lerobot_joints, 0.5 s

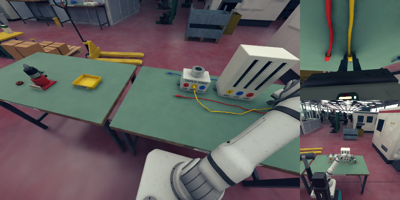R joints 42 41 78 -19 29 30, 593 -534 798, 30 -48 -82, 86 52 1, 14. Torso joints 280. Base. Camera -1 170 1308, 63 17 -76, 26 -97 0
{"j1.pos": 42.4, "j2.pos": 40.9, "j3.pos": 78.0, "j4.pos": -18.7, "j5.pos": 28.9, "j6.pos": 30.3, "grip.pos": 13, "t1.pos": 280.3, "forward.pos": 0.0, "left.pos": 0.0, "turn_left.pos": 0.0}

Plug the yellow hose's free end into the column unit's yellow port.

{"j1.pos": 43.0, "j2.pos": 35.1, "j3.pos": 81.2, "j4.pos": -12.7, "j5.pos": 30.4, "j6.pos": 20.5, "grip.pos": 0, "t1.pos": 280.4, "forward.pos": 0.0, "left.pos": 0.0, "turn_left.pos": 0.0}
